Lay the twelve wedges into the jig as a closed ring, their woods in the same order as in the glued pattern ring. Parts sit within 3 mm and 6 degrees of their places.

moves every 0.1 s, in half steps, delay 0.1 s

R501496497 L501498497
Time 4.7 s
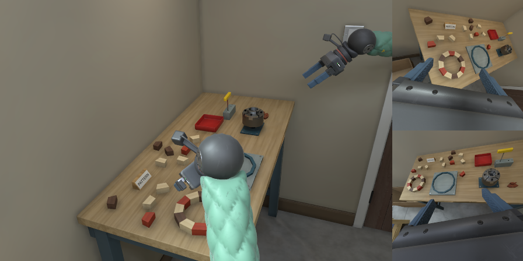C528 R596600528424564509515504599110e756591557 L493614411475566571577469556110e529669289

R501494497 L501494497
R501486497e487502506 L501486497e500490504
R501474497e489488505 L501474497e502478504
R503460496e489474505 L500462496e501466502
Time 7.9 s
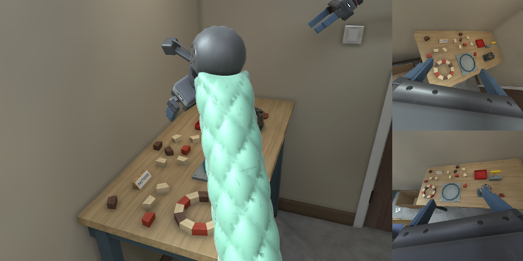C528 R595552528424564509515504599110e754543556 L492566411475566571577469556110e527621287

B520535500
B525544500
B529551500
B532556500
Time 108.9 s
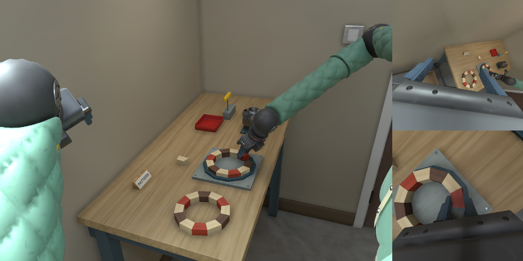C528 R536670515469587539578500562037e660566532 L432566376475566571577469556110e468621253

R501498497
hold
hold
hold
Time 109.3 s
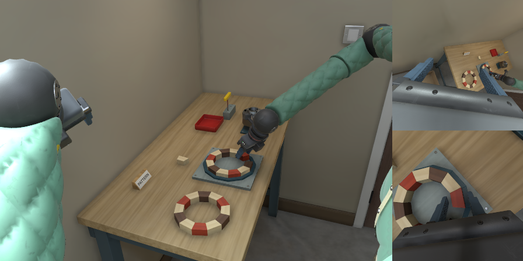C528 R536670515469587539578500562046e660566532 L432566376475566571577469556110e468621253

R501486497
R498472496e490492503
R483456497500498500500e483484506
R462446498500494500500
R427450500500488500500
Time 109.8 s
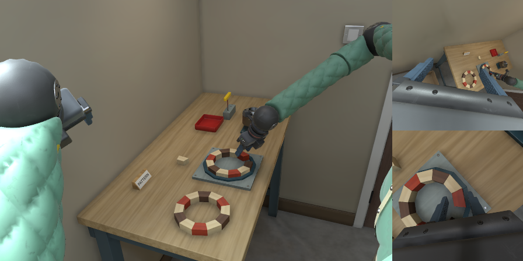C528 R534664515468587539578500563046e659564533 L432566376475566571577469556110e468621253

R400462499500482500500
R384474498500480500500
R381484497502478499500e393506509
R381490497502478499500
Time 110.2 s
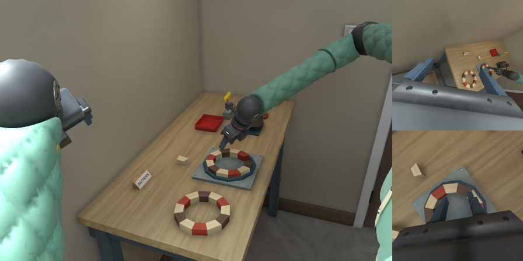C528 R513658515464587534569500572046e642565535 L432567376475566571577469556110e468621253

R383494496501480502500
R383502496501480502500e392512496
R387508496501480502500
R402518498500482500500
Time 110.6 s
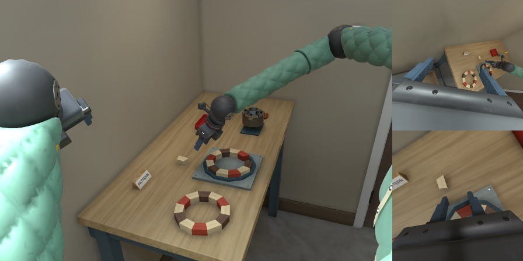C528 R489658515459587529558500582046e622566535 L432566376475566571577469556110e468621253

R424526499500486500500
R454526497500490500500
R479522499
R497510499501498502500
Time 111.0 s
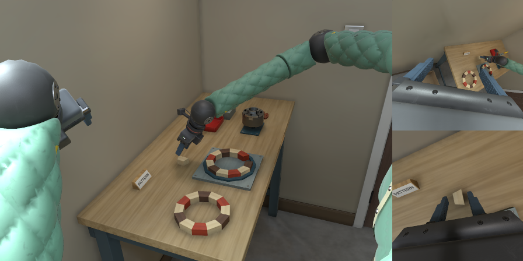C528 R475664515457587525550500587046e612570533 L432567376475566571577469556110e468621253

hold
hold
hold
hold
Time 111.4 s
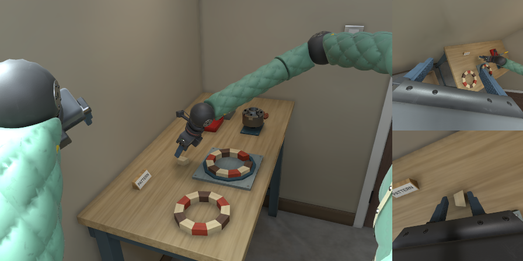C528 R474665515457587525550500587046e612570533 L432566376475566571577469556110e468621253

hold
R502498499
hold
hold
hold
